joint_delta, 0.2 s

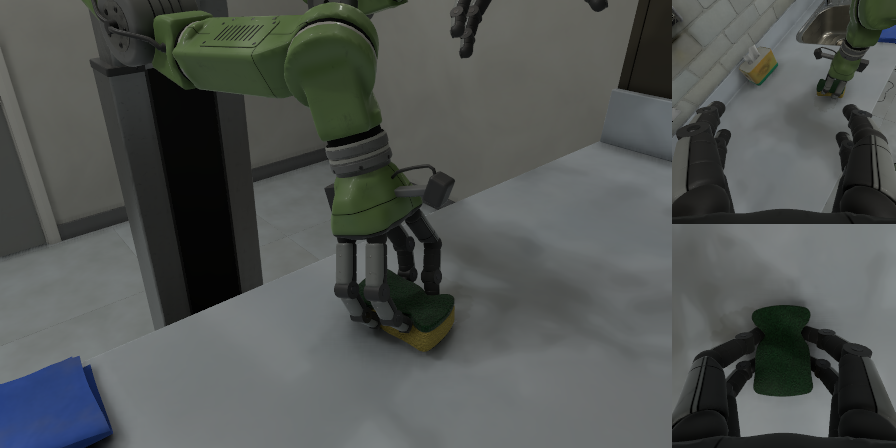R joints -10 19 28 48 28 -90 113, 668 -86 22, 33 8 -94, 24 -97 0, 38, tips 18 -28 147, 18 26 146, -18 27 146, -18 -30 146. L joints 15 -14 58 85 75 -105 57, 597 160 272, 65 -52 -55, -75 -55 -38, 126, tips 18 74 147, 18 -74 147, -18 -74 147, -18 74 147. Torso joints 784. Camera 975 -401 360, -70 53 -49, 61 79 -2

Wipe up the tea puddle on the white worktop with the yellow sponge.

R528497516504517474483485t500505499i500494499m500493499r500507499 L500499501501500499500500
